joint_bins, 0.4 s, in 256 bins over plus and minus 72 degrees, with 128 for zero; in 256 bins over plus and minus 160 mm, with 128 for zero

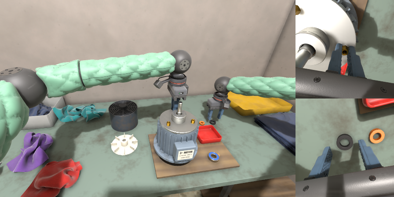R joints -41 100 27 106 93 -74 33, 640 -645 44, 0 0 -100, 22 98 0, 52. L joints 96 -4 -86 92 96 -93 -8, 600 -338 206, 0 0 -100, 97 -23 0, 12. Torso joints 623. Camera 146 -40 567, 81 -31 -50, -36 -93 0

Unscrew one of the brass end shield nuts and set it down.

128 128 128 128 128 128 128 120 131 128 125 128 131 131 212 0 128
